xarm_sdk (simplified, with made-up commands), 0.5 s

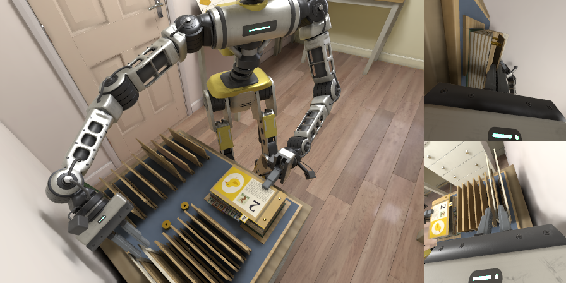R 579 -481 137, 55 52 -65, 53 -82 -21, 15. L 484 -122 65, 55 -84 0, 0 0 100, 1. Base. Camera 804 -340 642, -69 14 -71, 28 96 -7
right.set_servo_cartesian([578.6, -481.2, 137.5, -161.8, -46.5, 19.4])
right.set_gripper_position(115)
left.set_servo_cartesian([483.9, -122.5, 65.2, 89.9, -0.1, 33.1])
left.set_gripper_position(11)
base.move(0.0, 0.0, 0.0)

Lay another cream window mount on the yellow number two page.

right.set_servo_cartesian([588.0, -472.4, 127.1, -161.9, -46.5, 19.5])
left.set_servo_cartesian([483.3, -122.9, 60.4, 89.5, 0.0, 32.8])
left.set_gripper_position(3)
